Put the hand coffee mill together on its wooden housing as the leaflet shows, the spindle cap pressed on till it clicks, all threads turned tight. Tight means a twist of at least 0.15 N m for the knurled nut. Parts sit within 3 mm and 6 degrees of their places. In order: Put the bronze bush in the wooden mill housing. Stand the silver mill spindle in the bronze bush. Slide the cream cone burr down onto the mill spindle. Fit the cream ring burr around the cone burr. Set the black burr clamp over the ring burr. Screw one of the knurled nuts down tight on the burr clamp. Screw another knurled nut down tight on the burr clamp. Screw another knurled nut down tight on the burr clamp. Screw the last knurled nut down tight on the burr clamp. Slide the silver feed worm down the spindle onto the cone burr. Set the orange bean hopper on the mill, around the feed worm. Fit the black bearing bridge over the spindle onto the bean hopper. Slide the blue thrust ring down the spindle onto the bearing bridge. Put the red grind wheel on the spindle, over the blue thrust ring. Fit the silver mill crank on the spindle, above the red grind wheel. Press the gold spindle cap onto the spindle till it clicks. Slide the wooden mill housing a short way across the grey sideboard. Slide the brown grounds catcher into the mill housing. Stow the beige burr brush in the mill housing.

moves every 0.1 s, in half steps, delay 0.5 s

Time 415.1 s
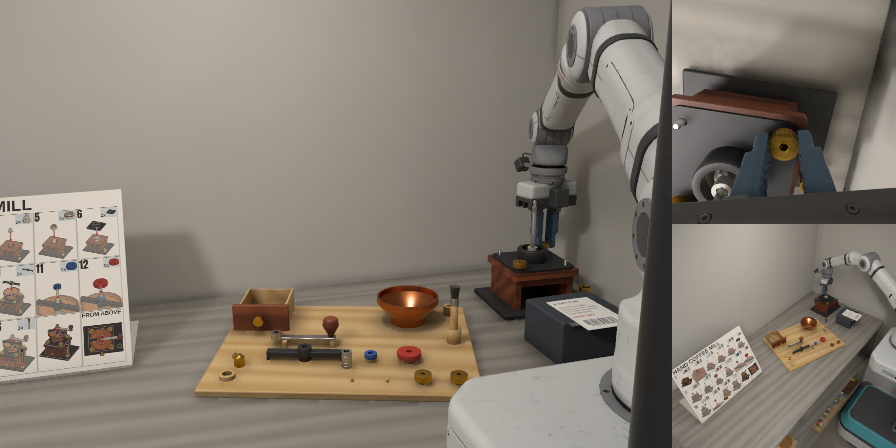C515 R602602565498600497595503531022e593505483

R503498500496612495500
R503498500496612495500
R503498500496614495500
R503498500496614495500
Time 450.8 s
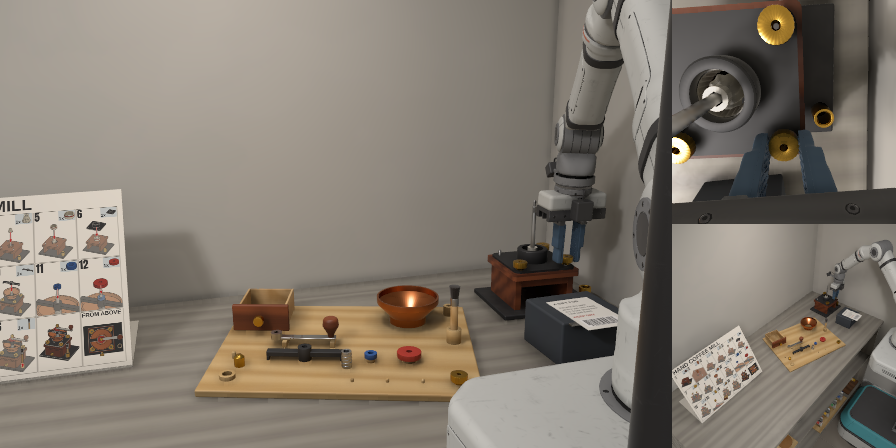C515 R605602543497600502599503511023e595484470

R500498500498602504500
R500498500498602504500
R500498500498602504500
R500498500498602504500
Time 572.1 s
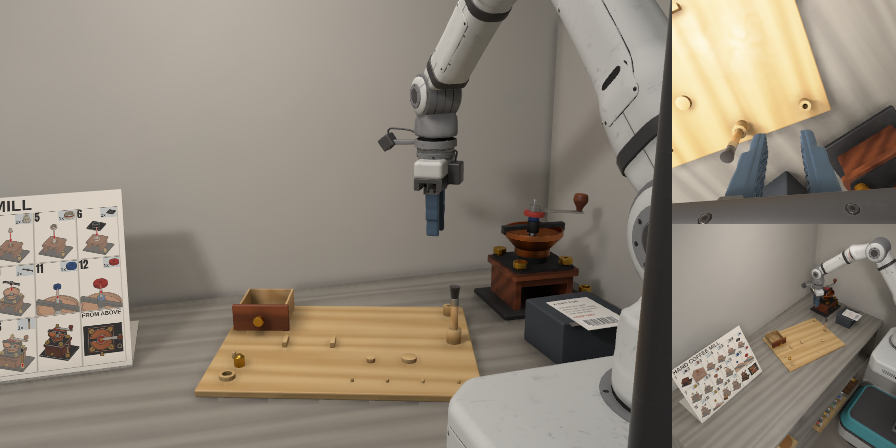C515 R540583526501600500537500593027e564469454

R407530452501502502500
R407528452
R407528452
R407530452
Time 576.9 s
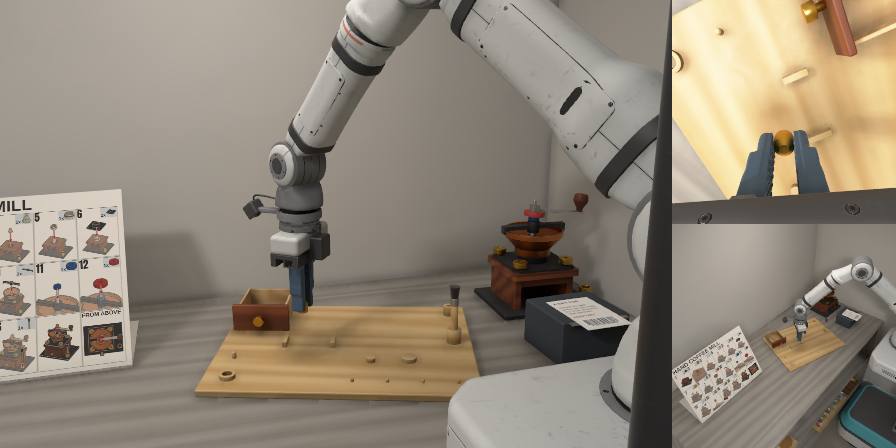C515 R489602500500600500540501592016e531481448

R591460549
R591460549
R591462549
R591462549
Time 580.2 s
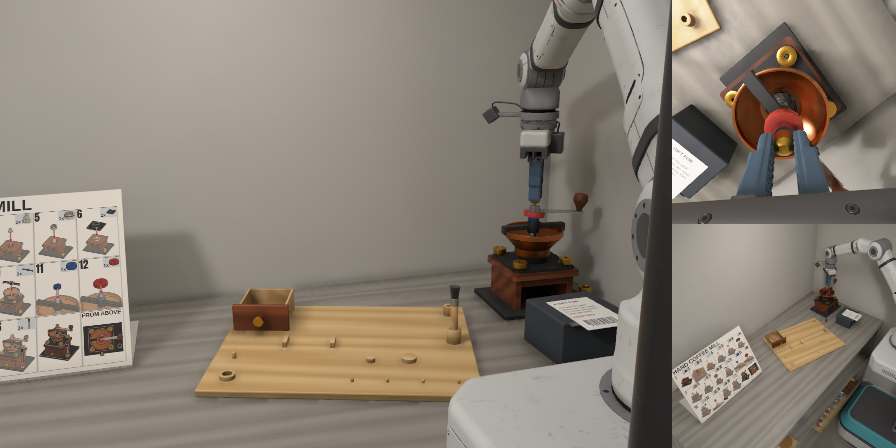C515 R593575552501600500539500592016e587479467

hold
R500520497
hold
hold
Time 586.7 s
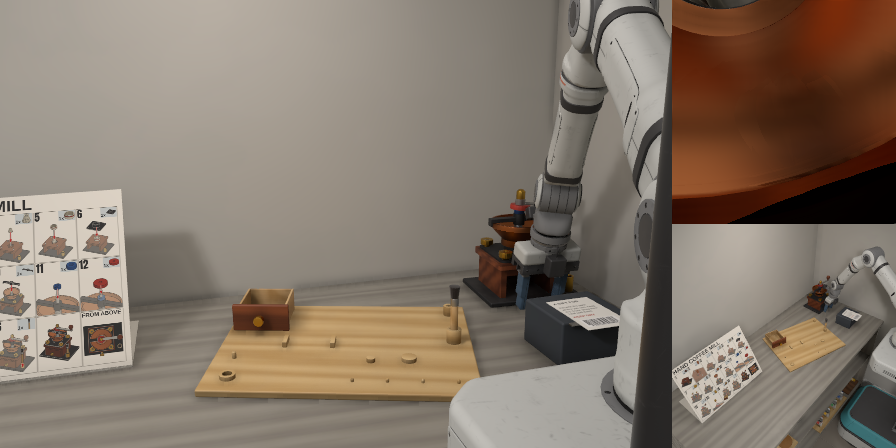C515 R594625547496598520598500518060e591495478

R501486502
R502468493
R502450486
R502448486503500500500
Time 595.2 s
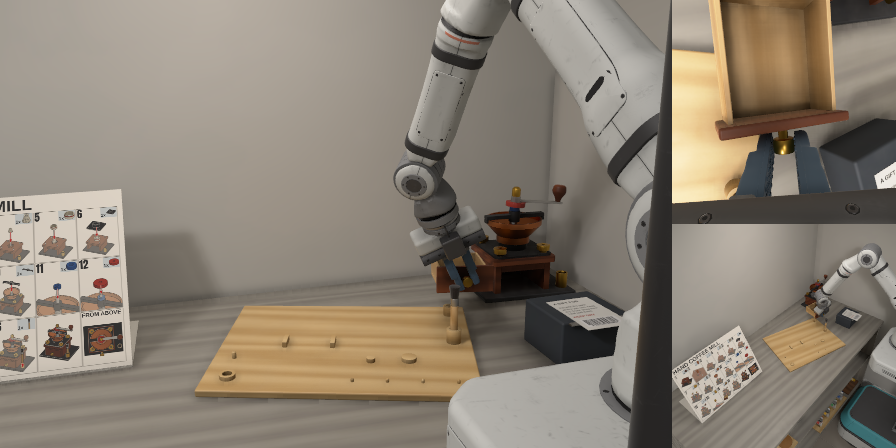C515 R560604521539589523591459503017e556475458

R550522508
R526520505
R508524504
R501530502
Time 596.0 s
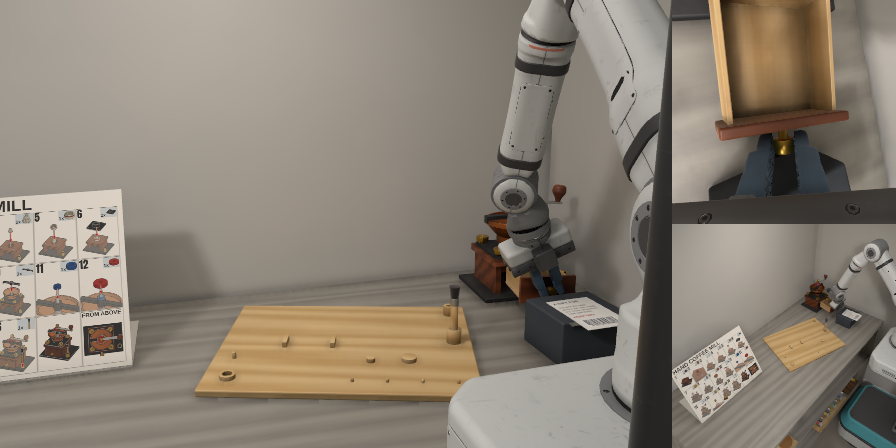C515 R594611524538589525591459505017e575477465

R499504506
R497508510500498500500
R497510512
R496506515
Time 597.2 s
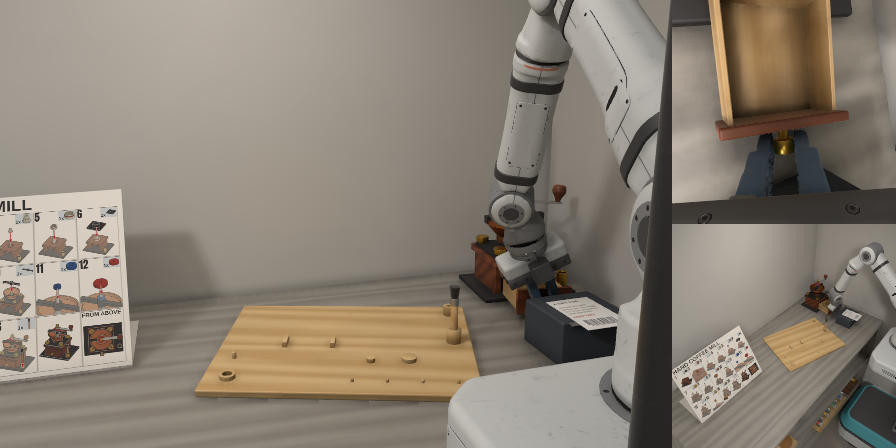C515 R594618528538589525591459506017e575483470

R506500518500492500500
R509500518500488500500
R510500520500488500500
R507500522500490500500
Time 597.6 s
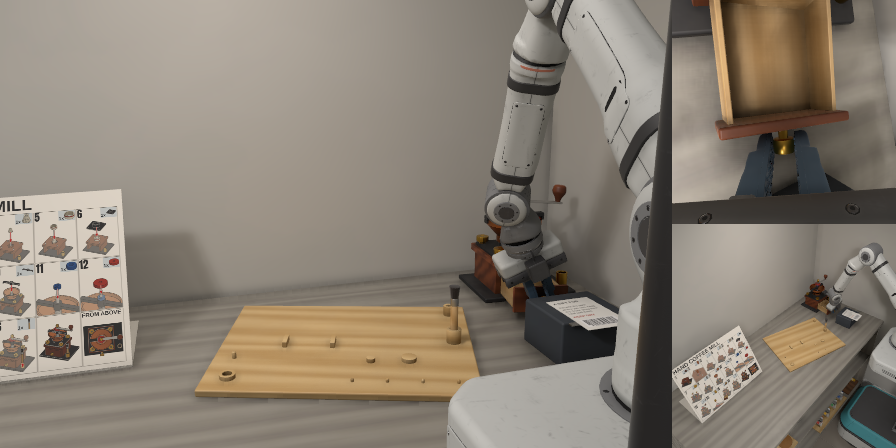C515 R593617530538589525591459506017e574484470

R504500529500494500500
R500500537500496500500
R497500542
R493500545
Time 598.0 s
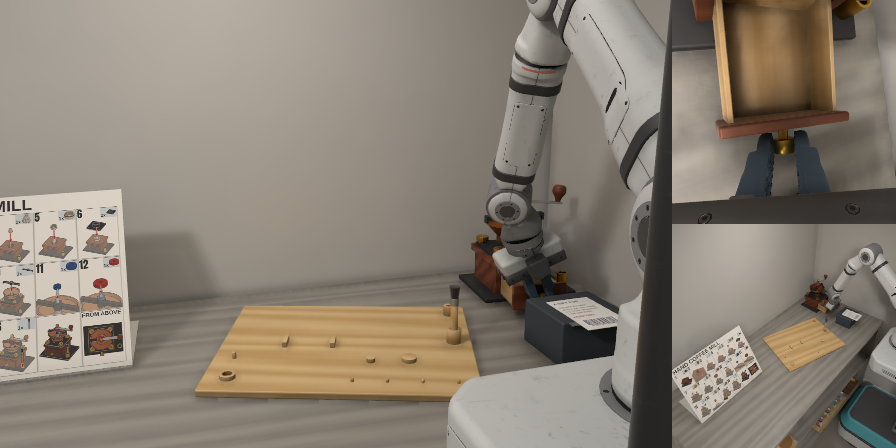C515 R594617533537589527591459510017e575484471

R492500543
R492500543
R493498538
R494500529
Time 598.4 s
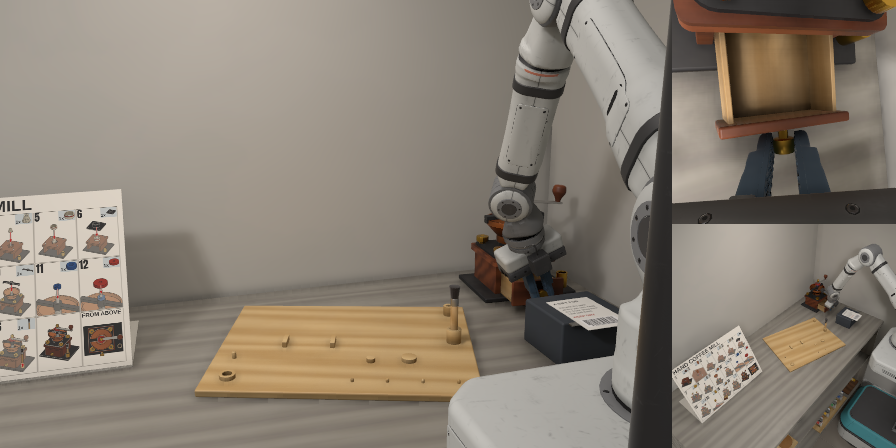C515 R594618541535589529590460516017e577488473

R497500520
R498500514
R499500508
hold
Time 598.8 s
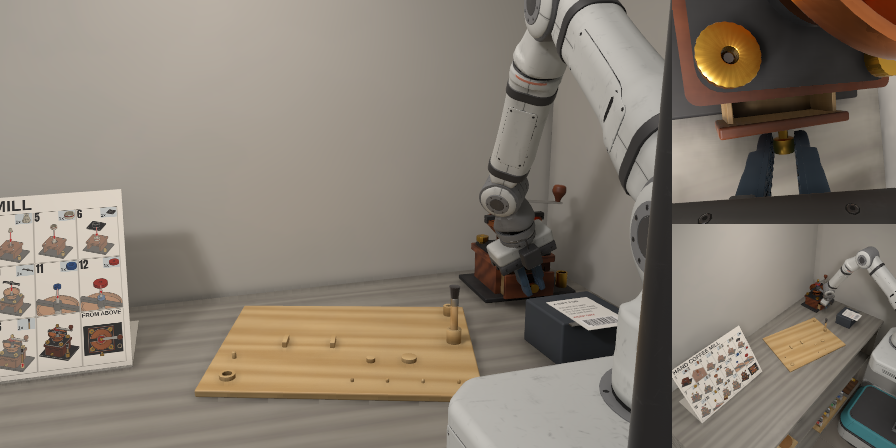C515 R593618549535589528590460516017e576491476

hold
R500500503500500500510
R500500503500500500509
hold
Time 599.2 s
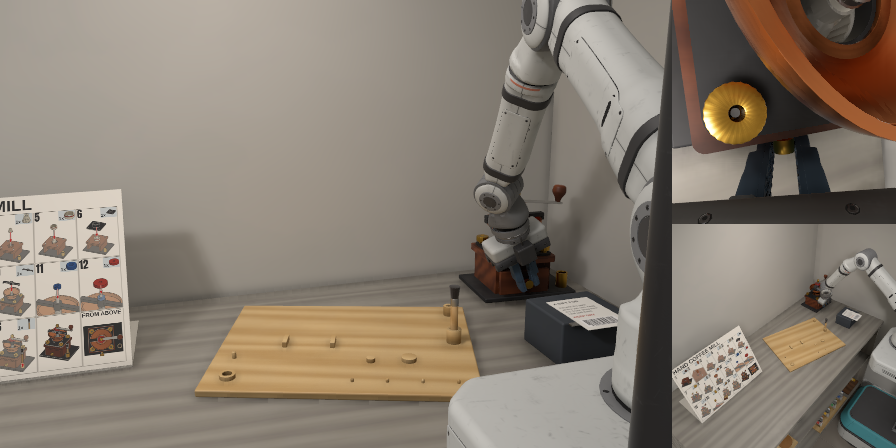C515 R592618554535589529590460516017e576494477

hold
hold
hold
R501490494
R502476486
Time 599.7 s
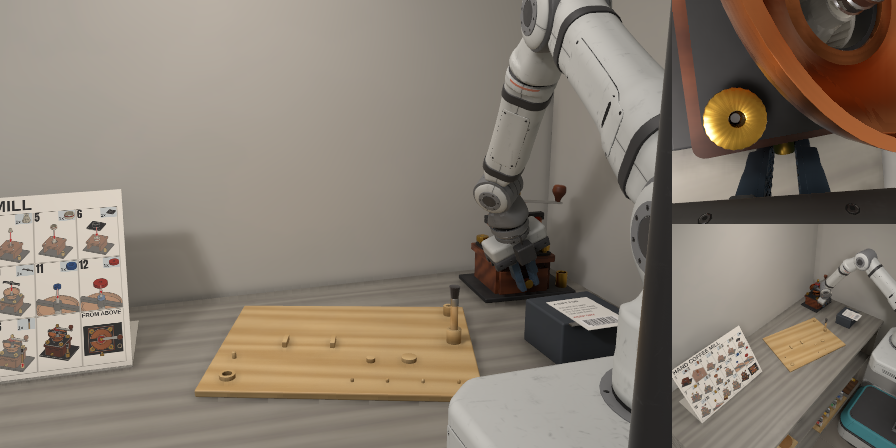C515 R592618554535589528590459516023e576494477

R501460482
R501448484500502500500
R489444481501510504500
R470448463503520510500
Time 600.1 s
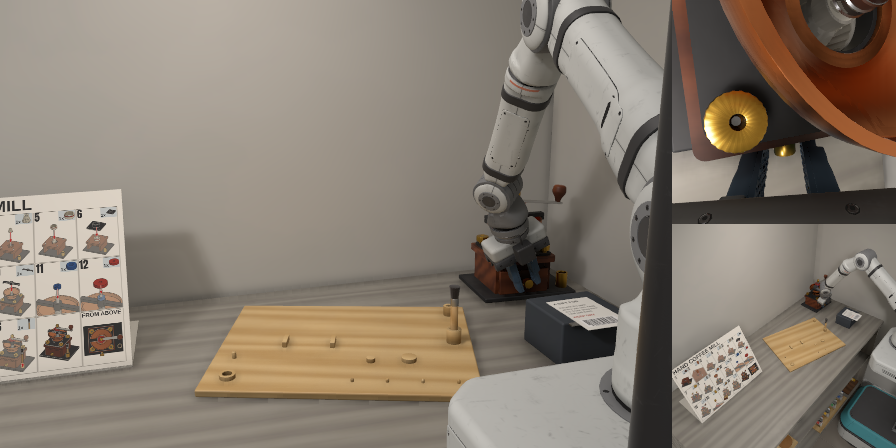C515 R592617554535589528590459516026e576493477

R448456444506532515500
R434462432509540518500
R431466427509544518500
R430470425511546519500
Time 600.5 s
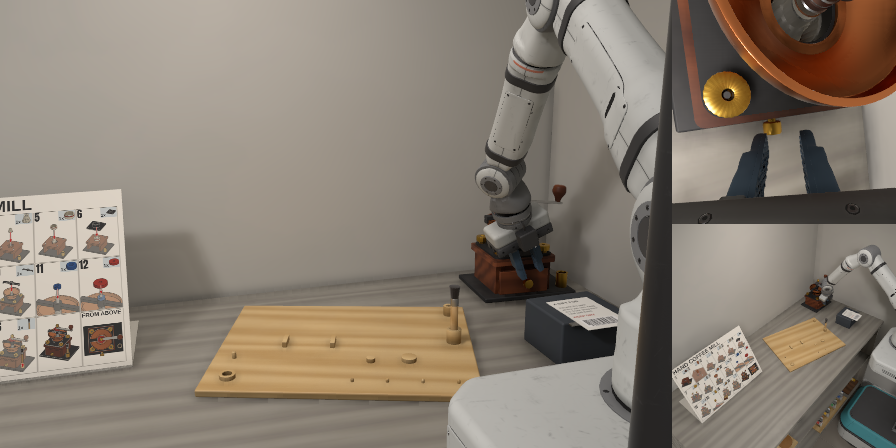C515 R592609551535589528590460514026e576488473

R428472424513546518500
R427474425516544515500
R427474425518544514500
R427474425518544514500
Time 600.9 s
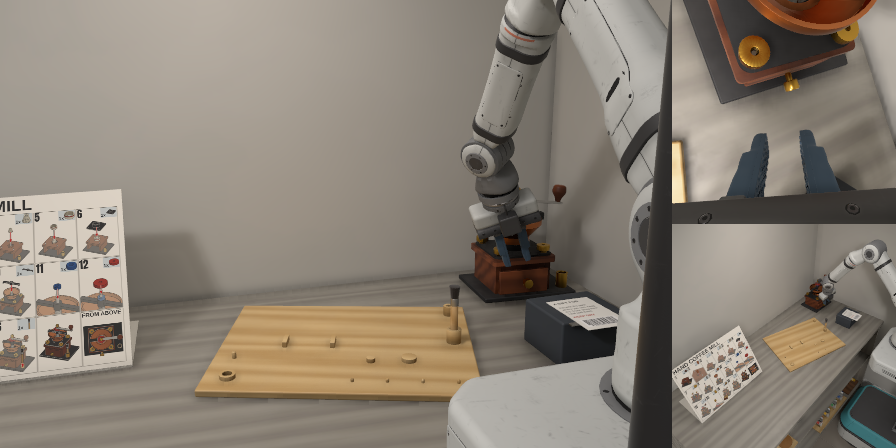C515 R581600539531592525595470490026e572477464

R431480427518544511500
R435494429516542508500
R448510444514532505500
R469524468508518504500
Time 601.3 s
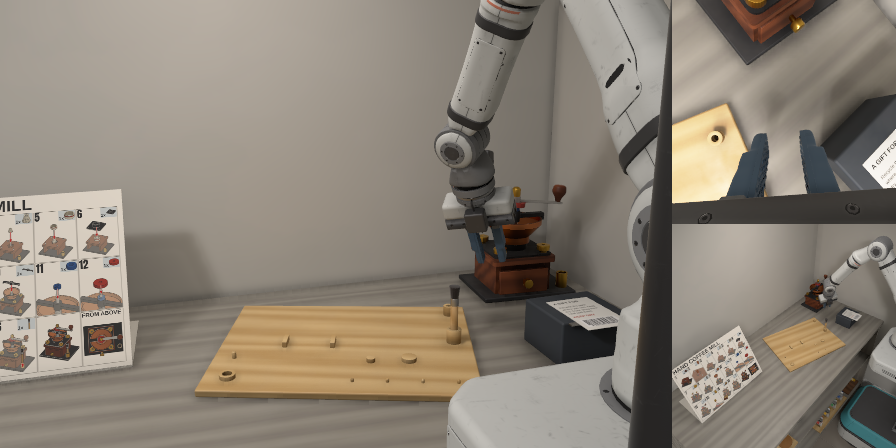C515 R564593521529592526587486453026e564466450

R488524487504508502500
R496514495
hold
hold
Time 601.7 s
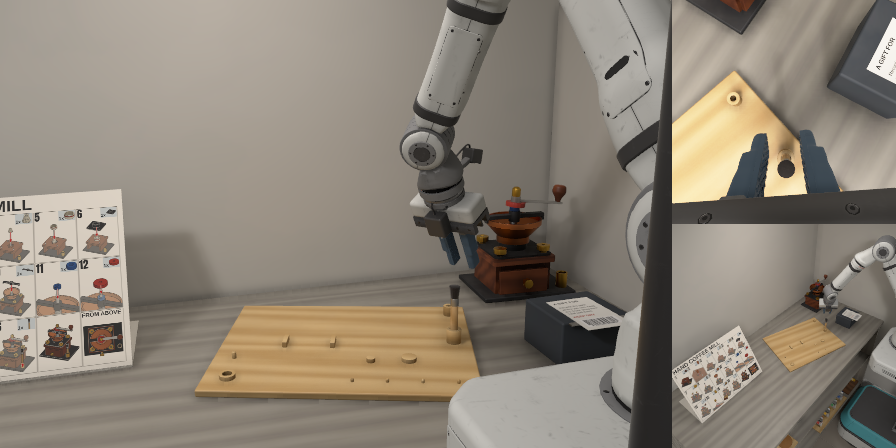C515 R551591508531590529572497430026e558462443

hold
R501514502
R503530500
R503542500
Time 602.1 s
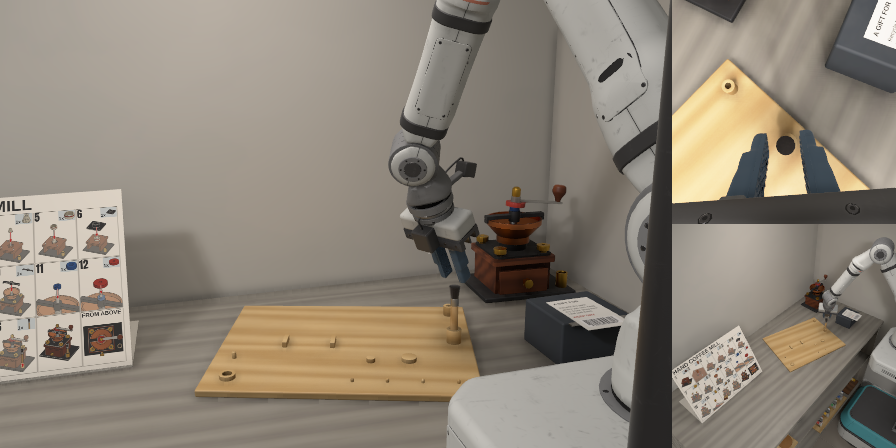C515 R548594505532590530568500426026e554464443

R500544500
R499534498
R499524498
hold
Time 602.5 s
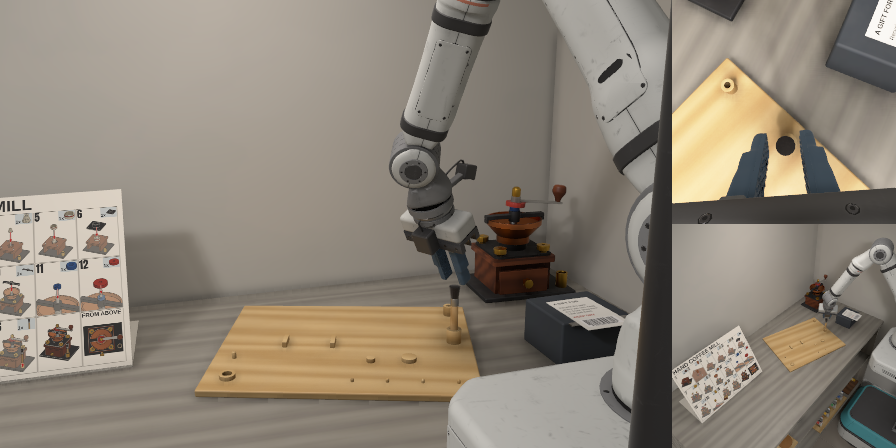C515 R549596505532590530568500426026e554464443

hold
R500500500
R500500500500502500483
hold
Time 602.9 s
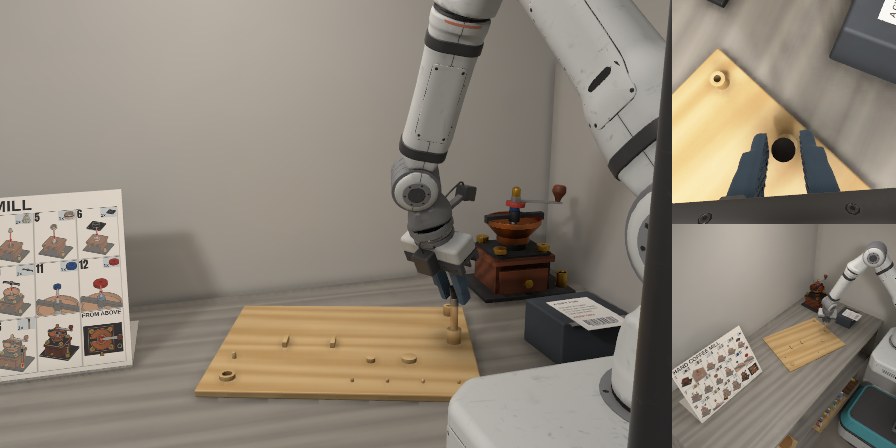C515 R549605505532590530568500426026e550470449

hold
hold
hold
hold
hold
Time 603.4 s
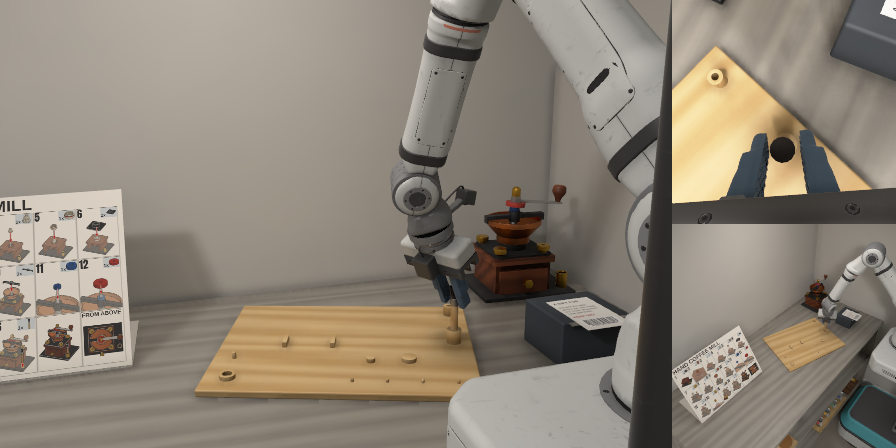C515 R549605505532590529567500426026e550470449

hold
R500480500
R501460502
R505440504498498501500
R513428510497494502500
R527424530495488506500
R543426548492482509500
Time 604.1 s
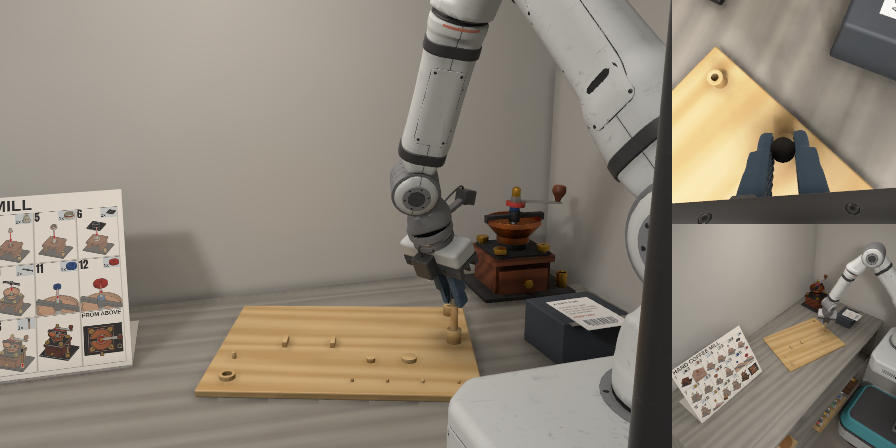C515 R549605505533590529567500426016e550469449

R554436562489476508500
R558446569487472510500
R562452571489470508500
R565454571490470507500
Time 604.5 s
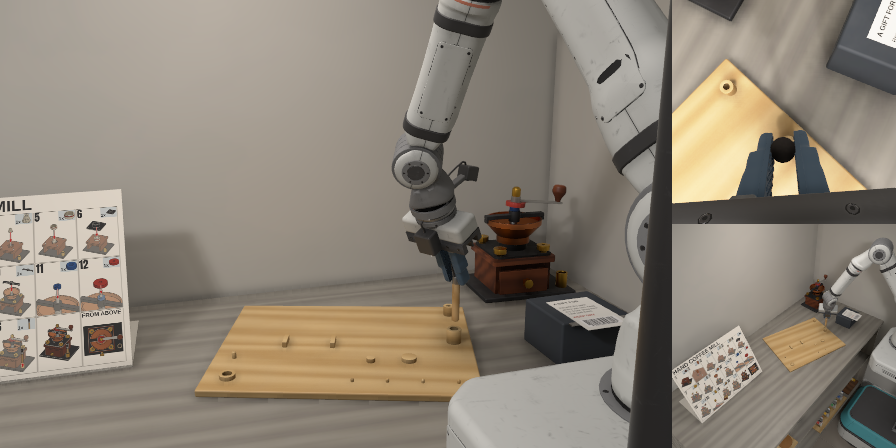C515 R550592507530591529570500428016e558461441

R566456573492470503500
R565456574497470500500
R566456576502470499500
R566454576506470495500
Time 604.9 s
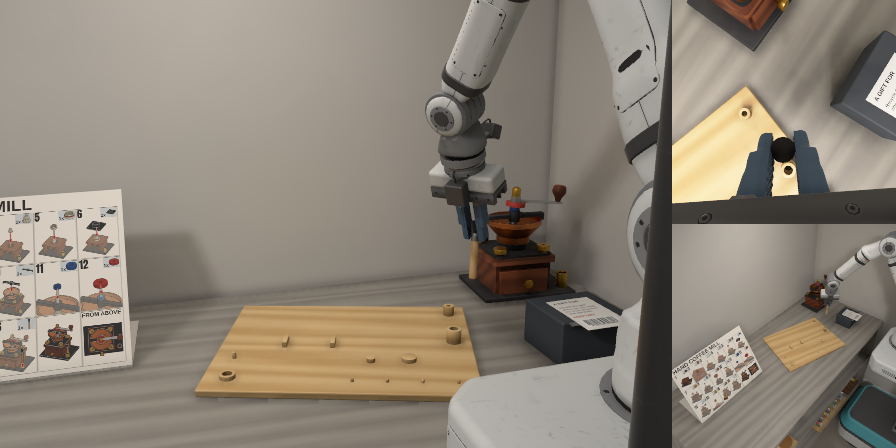C515 R560580518520595526579500439016e567459440

R569456576511470494500
R569464576515472496500
R572486576518474497500
R572516571516474495500
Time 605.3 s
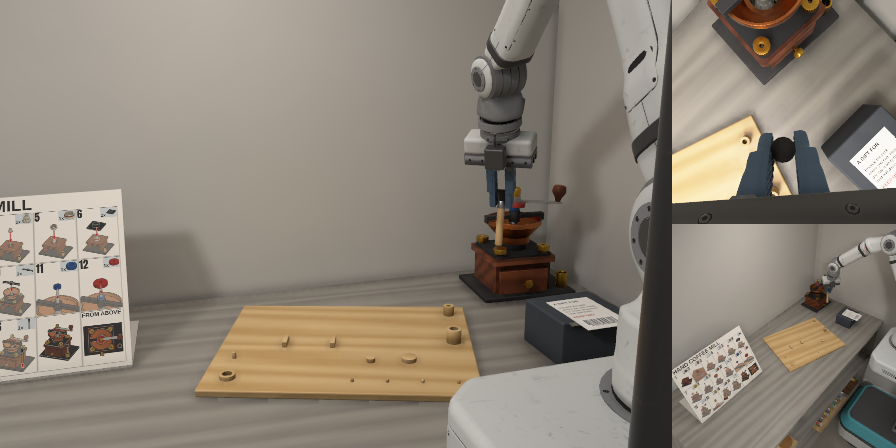C515 R574571534511596524591500458016e576460444

R566550558513480498500
R561574545509486498500
R553588531507492500500
R544596522504494499500
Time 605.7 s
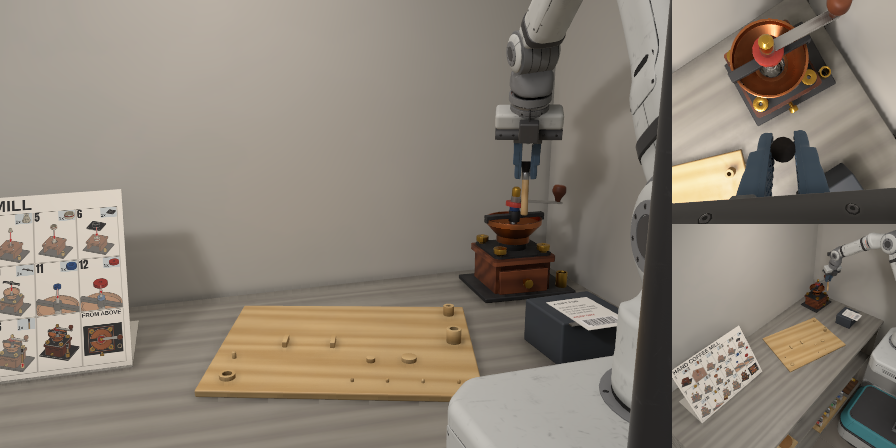C515 R590561552506594534598501480016e585464451

R535592514
R527582510502498499500
R516560505
R508538501
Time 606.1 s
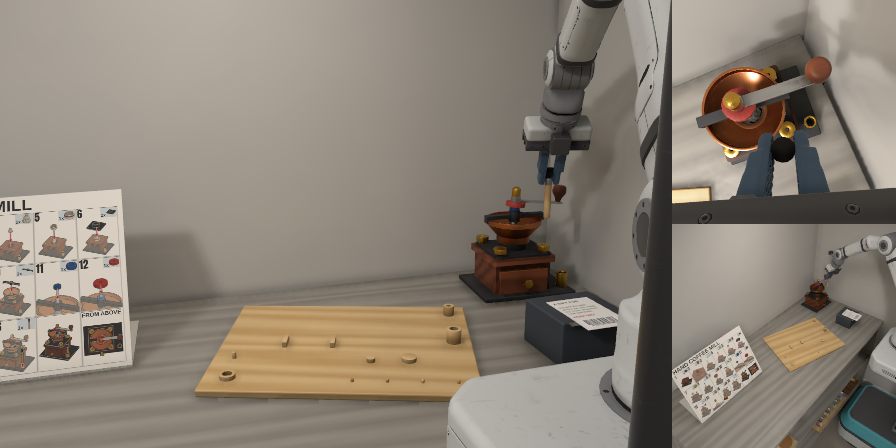C515 R603571563503591541600500493016e591470458

R504516499
R502504499
hold
hold
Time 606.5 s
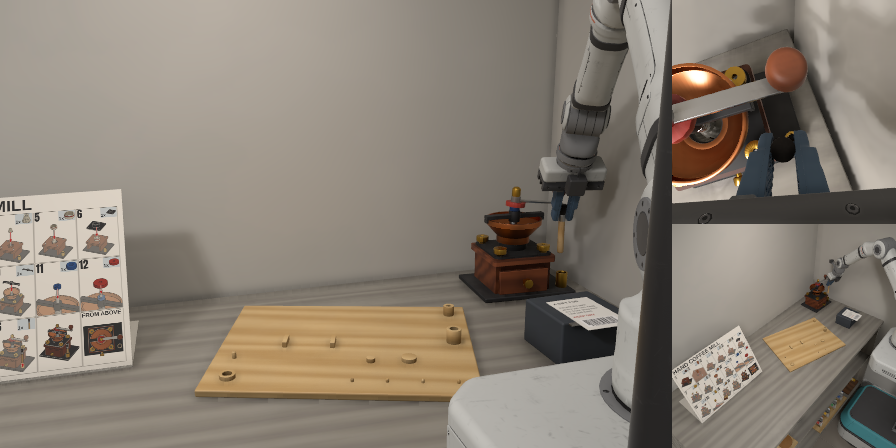C515 R611590566502590543600500496016e596481467

R500508500
R500518500502500499500
R500522500
R500522500
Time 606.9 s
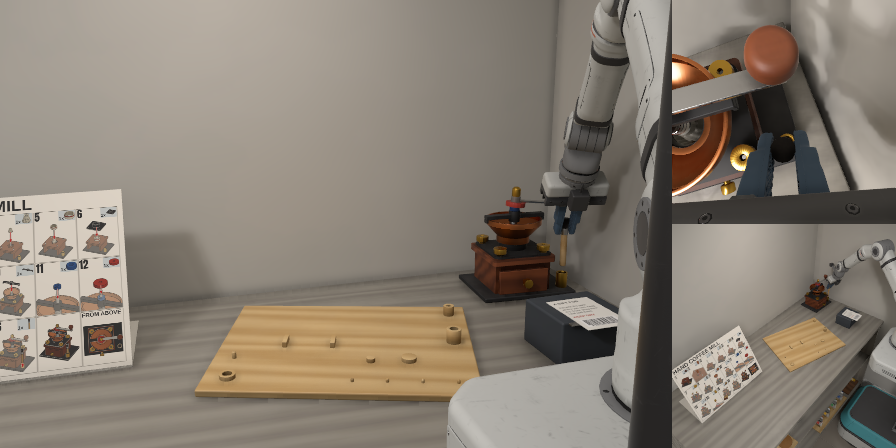C515 R612595566502590543600500496016e597484470

R500522500
R500522500
R500522500
R500520500
R502518499
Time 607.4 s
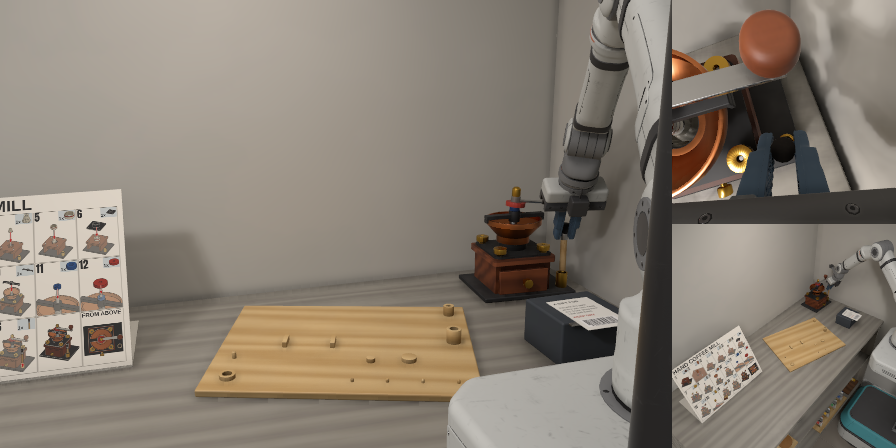C515 R612598567502590544600499496016e597485471

R502514499
R499508498
hold
hold
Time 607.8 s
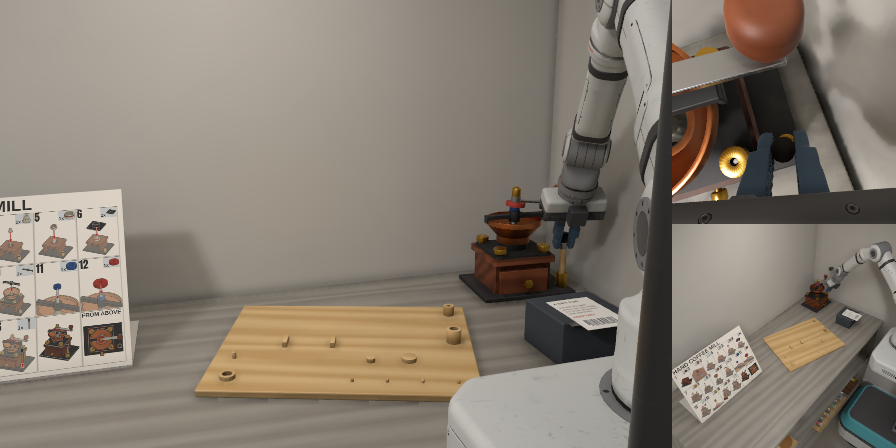C515 R612603567502590544600499496016e597488473

hold
R500500500498500501510
R500500500500500500505
hold
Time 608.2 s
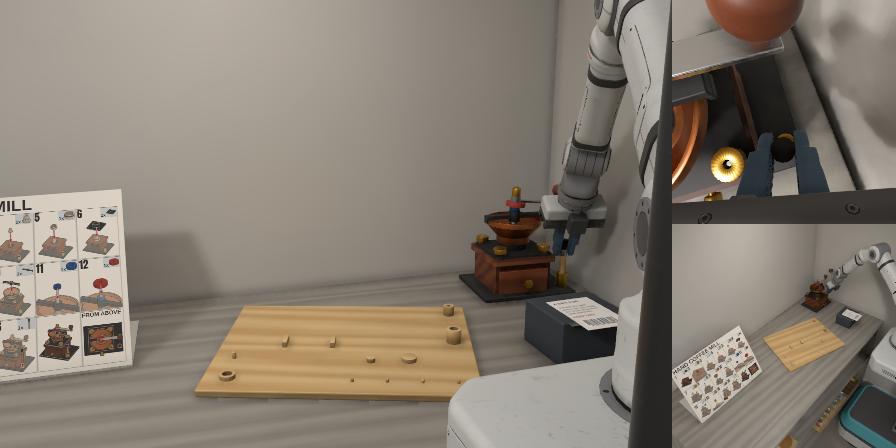C515 R612606567502590544600499496016e598489474

hold
R500496500
R502480499
R502460499
R500448500
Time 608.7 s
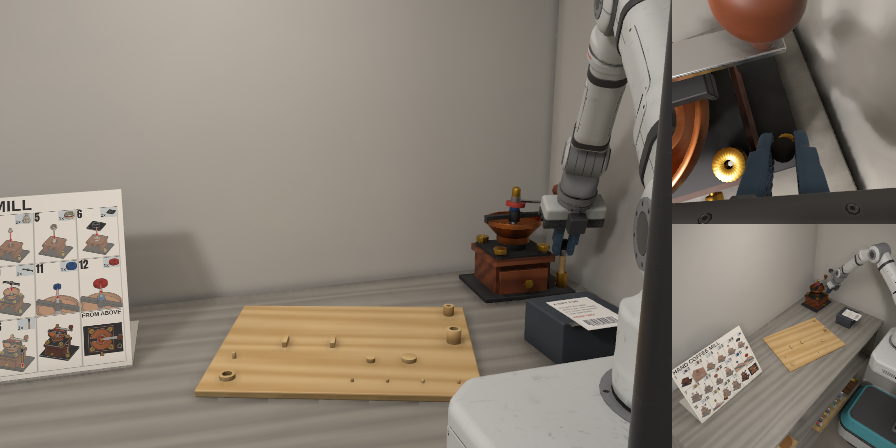C515 R612606567502590544600499496019e597489474

R497444500
R488436497
R478424494
R471406491
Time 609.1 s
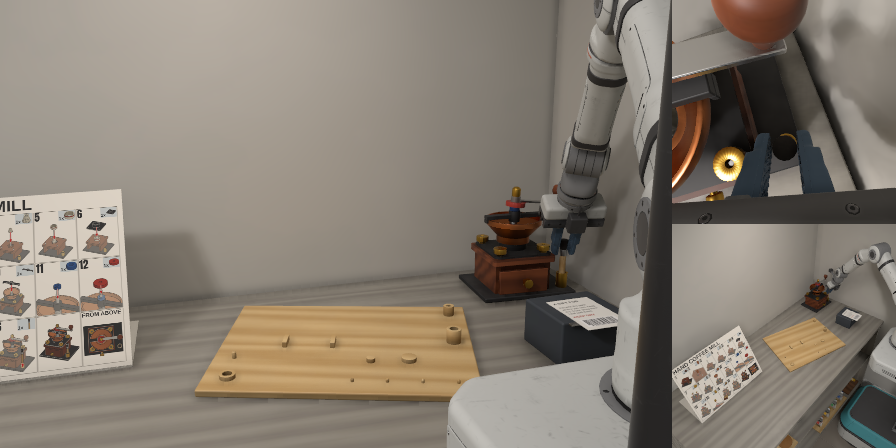C515 R612604566502590544600499496021e597488473

R468396491498500501500
R466392491497498502500
R463392490493496500540
R456396488480492500540
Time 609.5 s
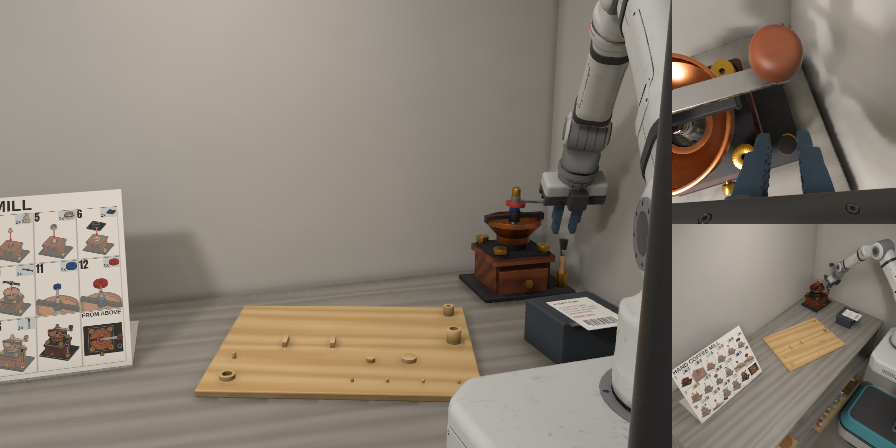C515 R610590566502590544600499496021e595479466

R449406485466488501540
R450430487454484499540
R455456486448480496540
R466482488455484496540
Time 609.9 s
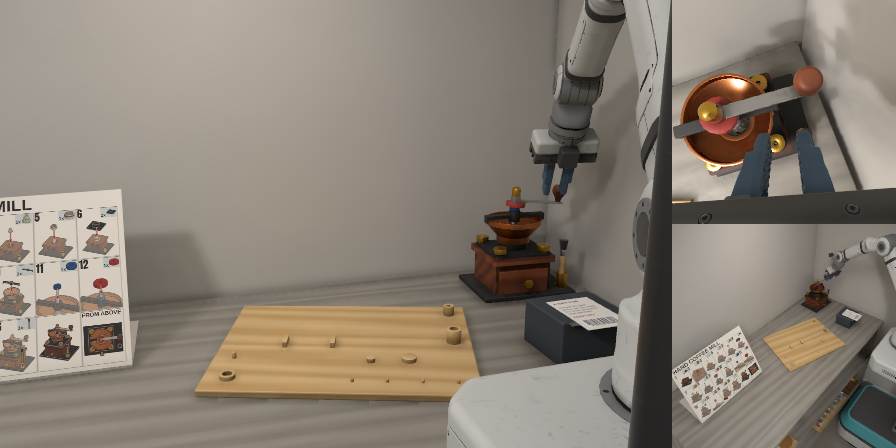C515 R603569564501590543600500497021e591469457

R478500491470488497540
R491506494486494498540
hold
R500502500498500501500
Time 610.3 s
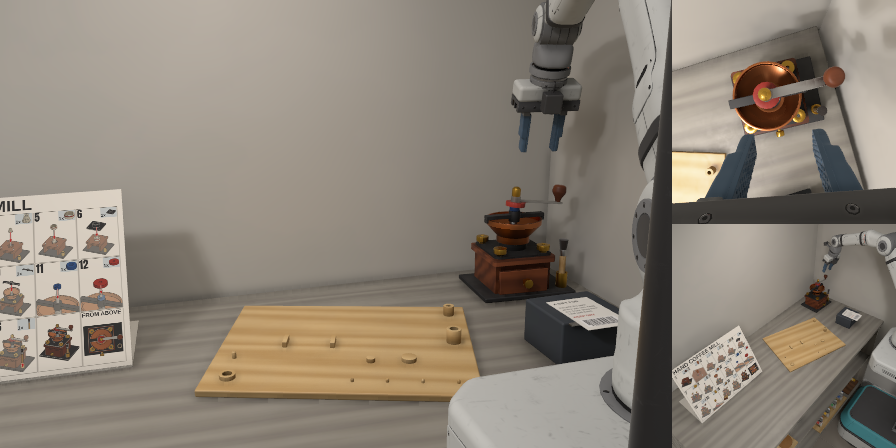C515 R595552562499597523600500505051e588470459

hold
hold
R498516511500500500460
R499534526500498500460
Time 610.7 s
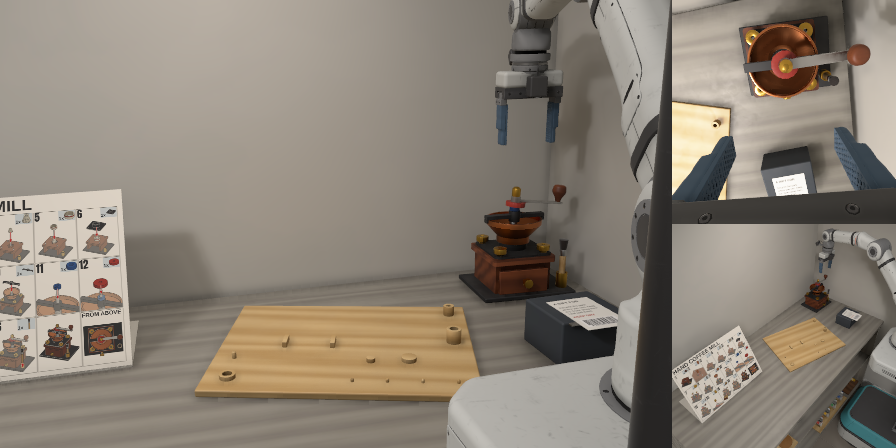C515 R589549560501600500599499514092e585480467

R499560543500496500460
R501574552500496500460
R499570546500496500460
R501560534502498499460
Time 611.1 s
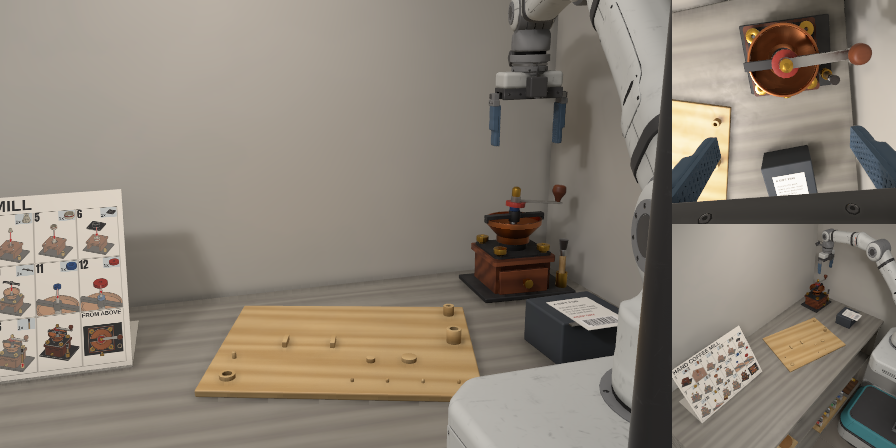C515 R590550560500600500599500514109e585480468

R500548520503498500460
R500542510501498502465
R498534504500500500500
R496528501
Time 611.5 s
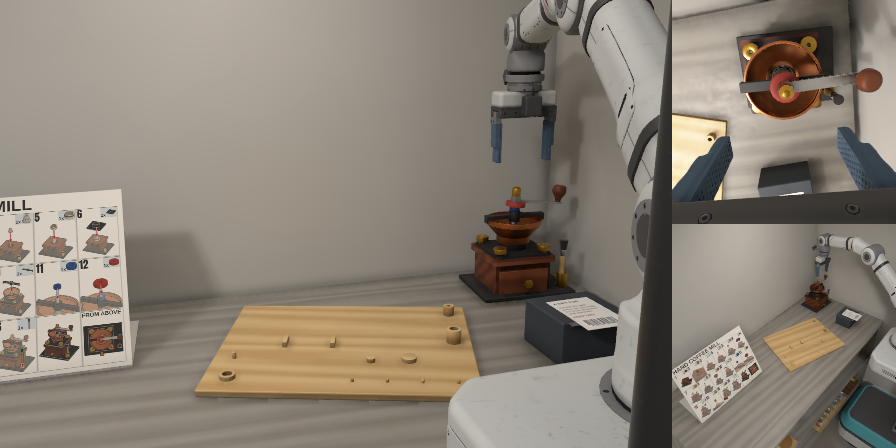C515 R589561568500600499599500516083e585491476

R492514499
R490506497
R489500498
R489500498
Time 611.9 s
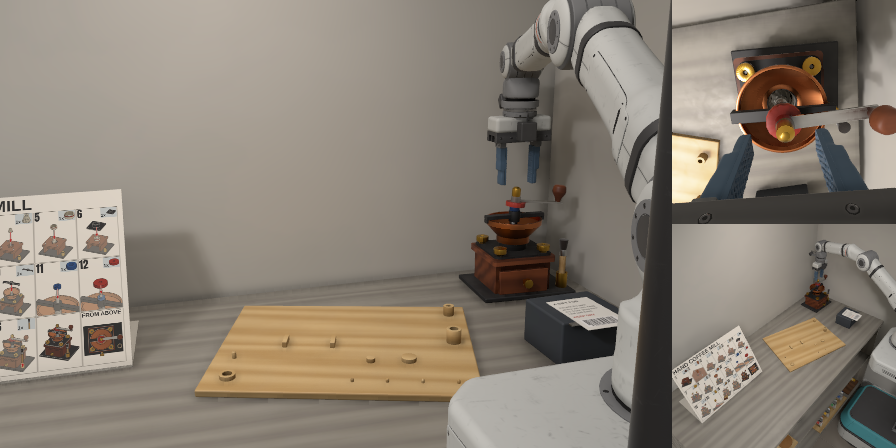C515 R589572573500600500598500517047e586500481

R489498498
R490498497
R493500498
hold
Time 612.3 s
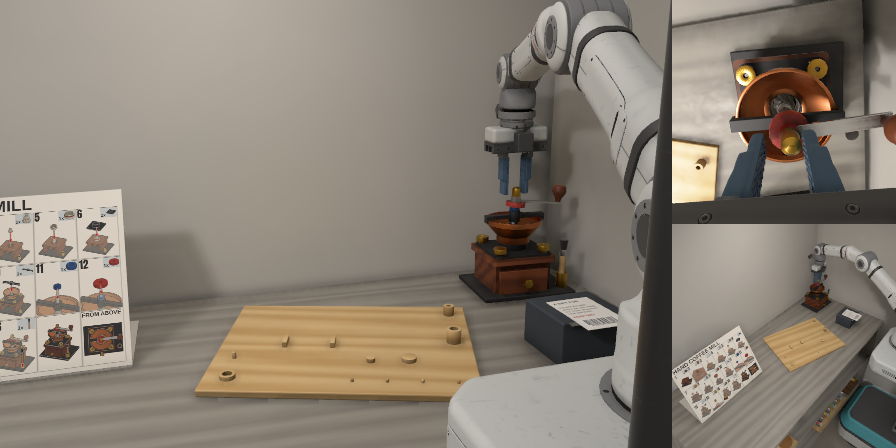C515 R588576573500600500599500517031e585501482

hold
R502500499
R504500499
R507498500
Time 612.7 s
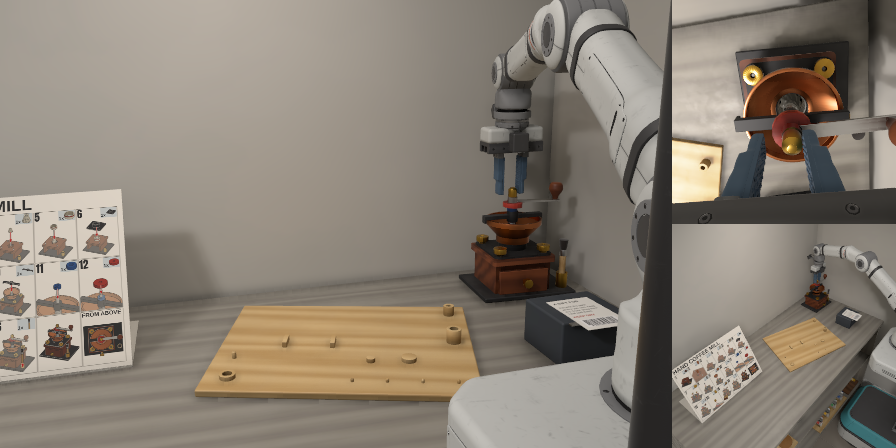C515 R586576573500600500599500517031e584501481

R508496501
R508488501
R508480501
R506468495
R504458489500500500540
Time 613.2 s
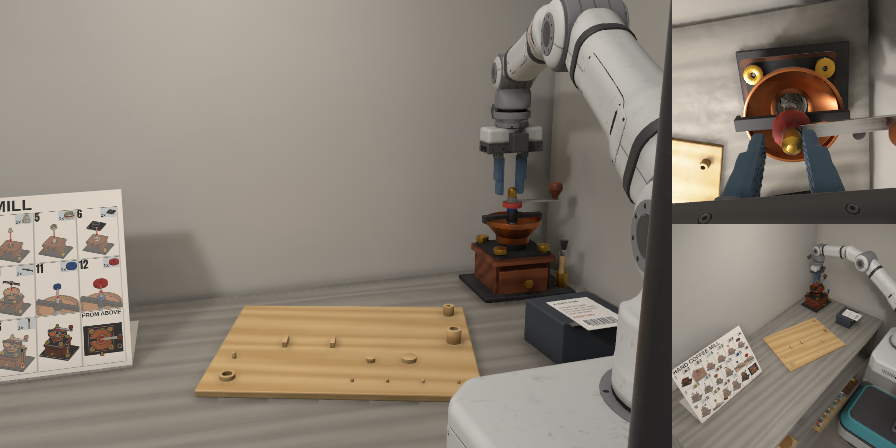C515 R586576573500600500599500517030e584501481

R504444475500502500540
R504432462500504500540
R505424454500504500540
R505426454500504500540
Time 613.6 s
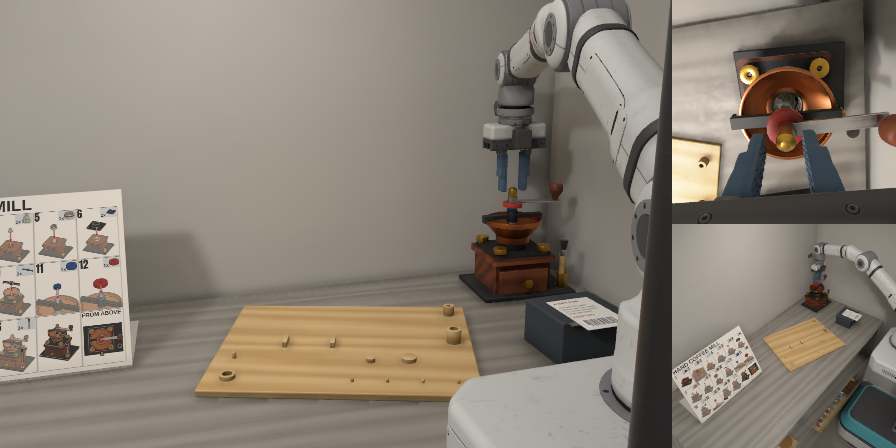C515 R588574573500600500599500517030e584500481

R504444462500502500540
R502462476500502500540
R502482489498500501536
R500494497
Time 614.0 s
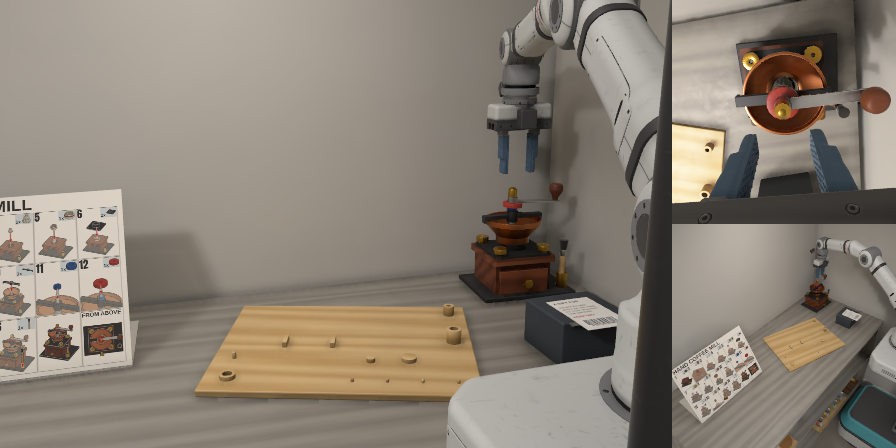C515 R588563568500600500599500516047e585491476

hold
hold
hold
hold
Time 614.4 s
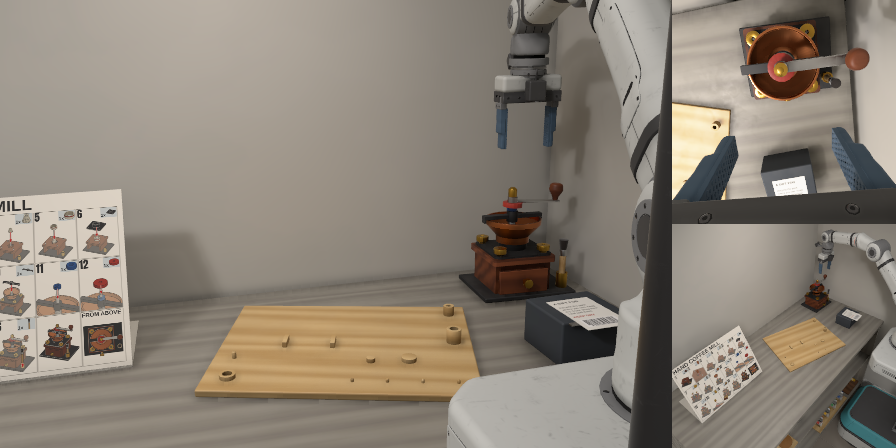C515 R589550560500600501599500514083e585480468

R500514510500500500460
R499532523500500500460
R497556540500498500460
R496572548502496499500
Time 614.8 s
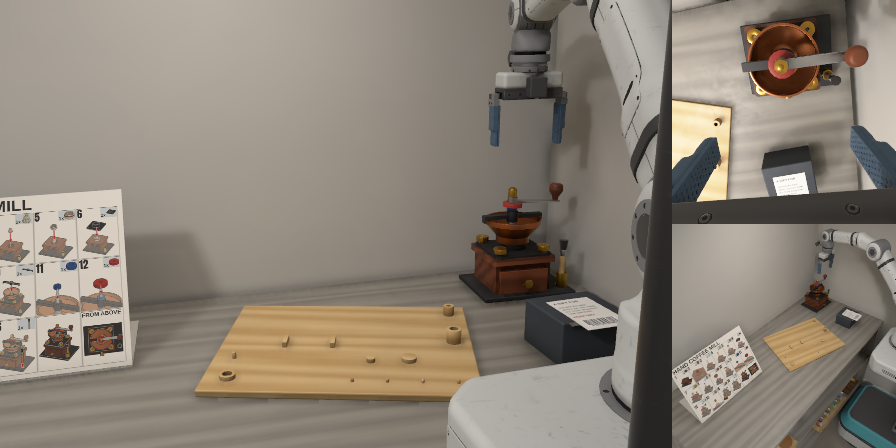C515 R589550560500600500599500514110e585480468

R496570545502496499460
R498558534500496500460
R499548523500498500460
R500542513500500500460
